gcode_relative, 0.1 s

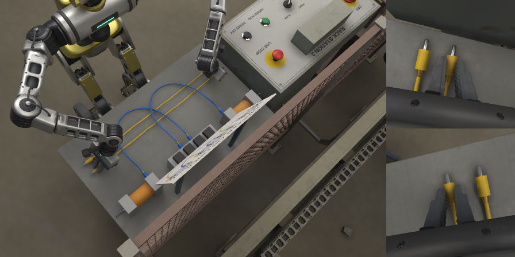R 475 -333 18, 3 -50 -86, -100 -5 -1, 14. L 442 319 16, -3 50 -86, 100 5 -1, 14. Base. Camera 916 -379 1442, -22 29 -93, 64 76 8

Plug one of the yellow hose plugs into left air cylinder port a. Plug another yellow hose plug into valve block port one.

T1 G91 G1 X-0.3 Y0.1 Z5.3 A0.0 B0.0 C0.0 S0.2
T2 G91 G1 X0.0 Y0.1 Z5.2 A0.0 B0.0 C0.0 S0.2
